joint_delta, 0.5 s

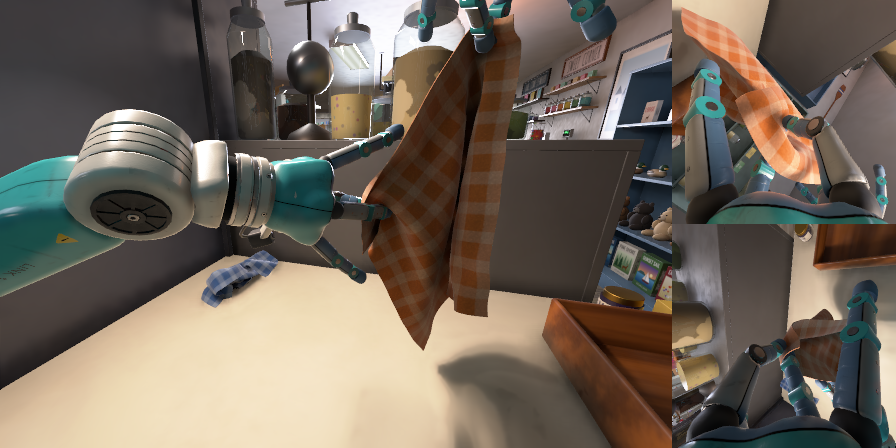R joints 116 28 -76 92 79 -101 -51, 482 -21 413, 60 -22 -77, -51 63 -58, 0, tips 0 -6 125, 85 0 118, 0 3 126, -76 0 122. L joints 29 42 -40 132 -162 44 124, 453 69 244, 70 -68 -23, 70 71 3, 0, tips 0 7 123, 82 0 119, 0 -4 126, -84 0 118. Torso joints 526. Base. Head 17 17. Camera 165 28 316, 91 28 -29, 30 -95 0

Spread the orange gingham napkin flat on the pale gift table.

R500500500500500500501500t500519488i500500500m500473484r500500500 L467475529502515501450535t500518500i515500489m500479497r491500493 B500500500 E500500
